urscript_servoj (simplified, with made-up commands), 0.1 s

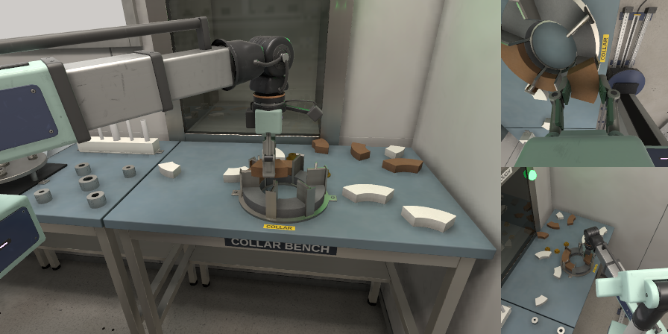R joints -46 94 97 97 0 -94 43, 506 467 888, 0 0 -100, 5 -100 0, 45. Torso joints 585. Base. Camera 563 -109 1174, -15 88 -45, 99 15 -4
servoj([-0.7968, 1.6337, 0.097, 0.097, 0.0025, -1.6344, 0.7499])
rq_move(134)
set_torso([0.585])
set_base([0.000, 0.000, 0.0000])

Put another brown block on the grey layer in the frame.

servoj([-0.7482, 1.6237, 0.112, 0.112, 0.0020, -1.6249, 0.5269])
rq_move(166)
